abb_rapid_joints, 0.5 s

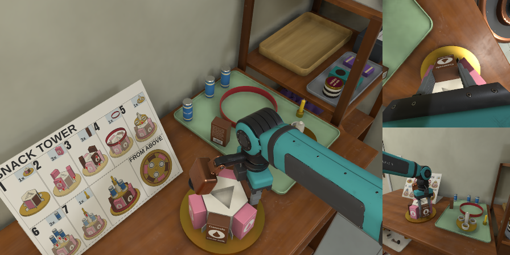R joints 8 -2 109 0 73 -74, 614 -78 93, -1 0 -100, -91 41 1, 53. Camera 305 364 918, 51 -42 -75, -64 -77 -1
MoveAbsJ [8.0,-2.5,109.5,-0.1,73.2,-73.7], vmax, fine, tool0;
g_MoveTo 52.6;

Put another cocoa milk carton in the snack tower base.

MoveAbsJ [7.9,-2.3,110.1,-0.1,72.4,-73.7], vmax, fine, tool0;
g_MoveTo 67.6;
